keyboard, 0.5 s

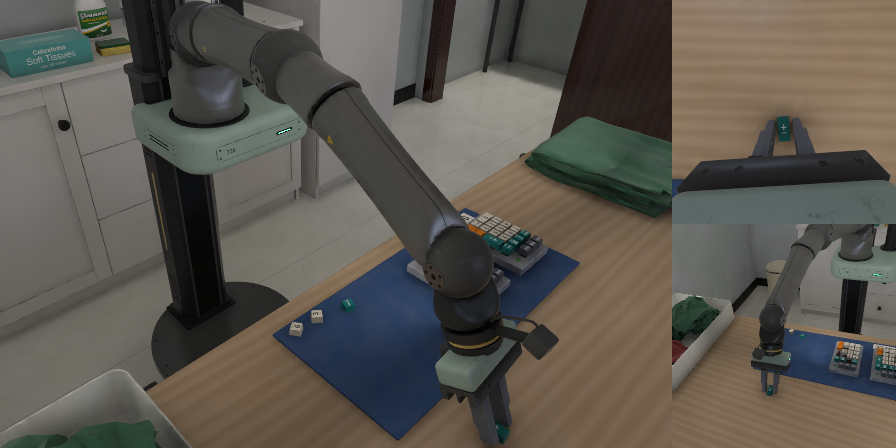R 210 580 409, 30 91 -27, -67 0 -75, 24. Base. Camera 596, 1 57 82, 100 -2 0

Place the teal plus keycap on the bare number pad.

> a5 r14 w5 x17
